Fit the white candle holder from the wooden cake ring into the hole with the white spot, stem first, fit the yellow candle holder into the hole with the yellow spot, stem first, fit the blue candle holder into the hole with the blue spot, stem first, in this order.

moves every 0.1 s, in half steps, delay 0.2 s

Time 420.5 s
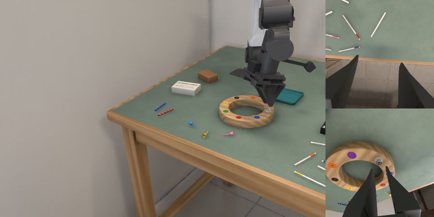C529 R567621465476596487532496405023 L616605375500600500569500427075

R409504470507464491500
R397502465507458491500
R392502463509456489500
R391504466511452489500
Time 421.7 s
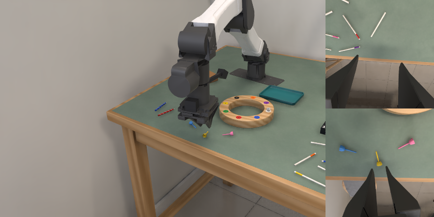C529 R519626448497600495589500454023 L616605375500600500569500427075

hold
hold
hold
R502512500
R502522500502500498500
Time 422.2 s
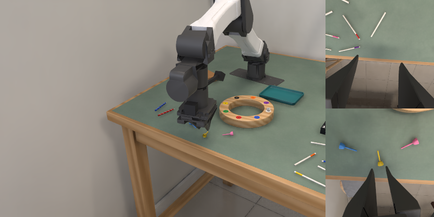C529 R518627448498600496590500456023 L616605375500600500569500427075

R502528500
R504528498
R502524498
R502518498
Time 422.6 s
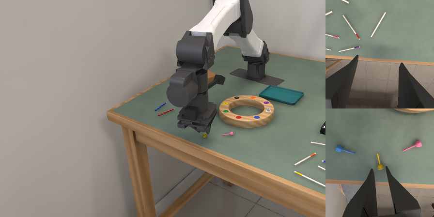C529 R518631448498600497590500456023 L616605375500600500569500427075

R500514500
R500510500
hold
R502508498500502500487
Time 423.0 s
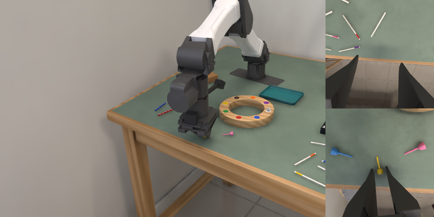C529 R518634448498600497590500456023 L616605375500600500569500427075

hold
hold
R498508500500500500497
hold
hold
